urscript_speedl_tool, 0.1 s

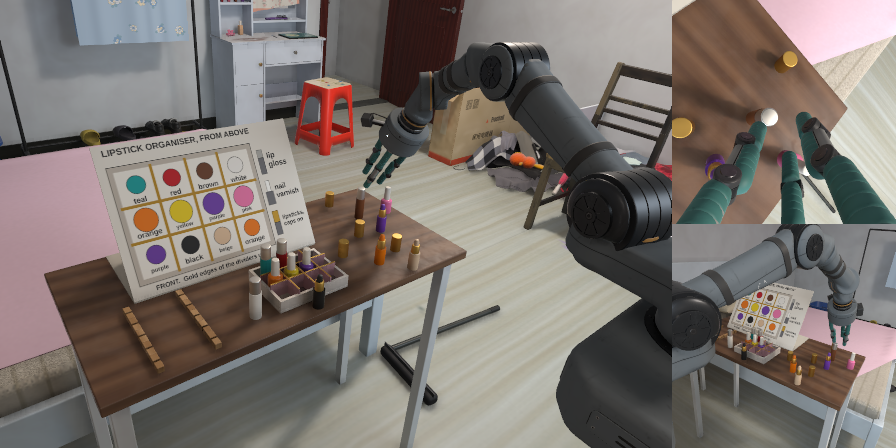R 123 496 1149, -32 86 41, -52 -52 68, 36. Base. Camera 1375, 3 48 87, 100 -6 0

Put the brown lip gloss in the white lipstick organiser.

speedl(in_tool([-0.001, 0.004, 0.003, -0.01, 0.04, 0.01]), a=5)
rq_move(184)
set_base([0.000, 0.000, 0.00])
